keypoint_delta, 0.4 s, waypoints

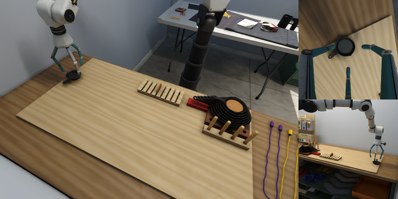R -383 525 691, 2 100 2, 98 -2 19, 103, tips 0 -58 200, 50 29 200, -50 29 199. Base. Camera 596, 4 73 68, 100 -6 0

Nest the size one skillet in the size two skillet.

R482502508493497488499503500t500501500i500500500m500500500 B500500500
